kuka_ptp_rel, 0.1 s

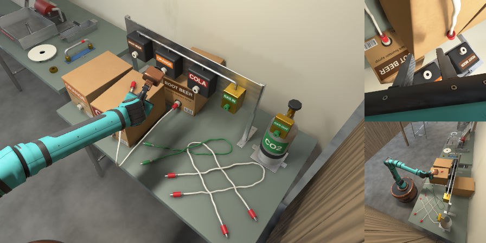R joints -3 9 97 57 41 -48, 867 163 991, 60 59 -55, -43 81 39, 40. Base. Camera 434 -511 1800, 45 44 -78, 71 -70 1

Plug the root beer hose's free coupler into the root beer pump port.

PTP_REL {A1 -1.24, A2 0.43, A3 -1.29, A4 -2.92, A5 0.19, A6 -0.66}
